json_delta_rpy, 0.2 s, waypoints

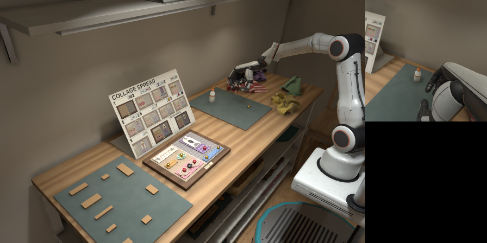R 686 -144 108, 1 37 -93, 100 0 1, 11, tips 24 42 155, 25 86 157, 9 62 105, -14 58 94, -30 55 85. Base. Camera 9 1129 790, 54 -64 -54, -75 -66 3

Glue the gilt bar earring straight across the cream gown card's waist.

{"arm": {"position": {"x": -18.9, "y": -9.8, "z": -6.3}, "rotation": {"roll": -5.7, "pitch": 0.3, "yaw": 0.6}, "grip": 0.04, "thumb": {"thumb_x": 0.0, "thumb_y": 2.5, "thumb_z": -0.5}, "index": {"index_x": 0.2, "index_y": -1.7, "index_z": 0.4}, "middle": {"middle_x": -0.2, "middle_y": 0.8, "middle_z": 0.0}, "ring": {"ring_x": -0.1, "ring_y": 0.7, "ring_z": -0.6}, "little": {"little_x": -0.4, "little_y": -0.2, "little_z": -0.2}}, "base": {"forward": 0.0, "left": -0.1, "turn_left": 0.0}}
